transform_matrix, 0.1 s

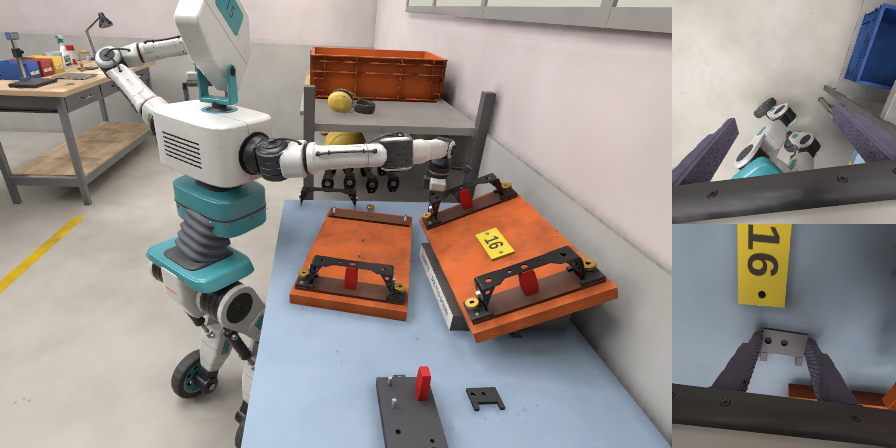R 523 -497 863, 0 0 -100, -90 -44 0, 58. L 270 330 1109, 0 0 -100, 87 -50 0, 128. Base. Camera -660 -969 1497, 71 52 -47, 61 -79 4
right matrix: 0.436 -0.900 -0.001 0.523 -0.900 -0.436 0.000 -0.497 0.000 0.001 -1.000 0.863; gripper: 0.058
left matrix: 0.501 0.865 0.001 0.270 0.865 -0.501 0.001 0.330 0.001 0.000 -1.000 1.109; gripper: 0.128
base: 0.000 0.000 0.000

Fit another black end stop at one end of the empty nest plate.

right matrix: 0.435 -0.900 -0.002 0.523 -0.900 -0.435 -0.001 -0.497 0.000 0.002 -1.000 0.868; gripper: 0.048
